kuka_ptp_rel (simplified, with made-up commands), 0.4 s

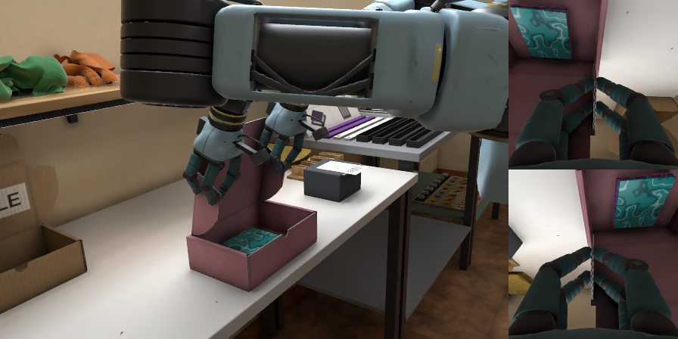R joints 110 23 -116 99 83 -66 -8, 534 -65 165, 37 -2 -93, 7 100 0, 0, tips 19 -8 131, 19 6 130, -19 6 130, -19 -8 131. L joints 99 39 -103 105 74 -74 -18, 536 133 165, 37 2 -93, -5 100 0, 0, tips 19 8 131, 19 -5 130, -19 -6 131, -19 8 130. Torso joints 697. Base. Camera 7 653 428, 60 -74 -30, -79 -62 -5

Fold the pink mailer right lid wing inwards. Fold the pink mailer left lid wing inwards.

R: PTP_REL {A1 -2.88, A2 -3.57, A3 -8.70, A4 14.76, A5 -34.41, A6 -8.45, A7 31.26}
L: PTP_REL {A1 -5.50, A2 3.34, A3 -9.54, A4 15.84, A5 -37.51, A6 -2.36, A7 24.09}
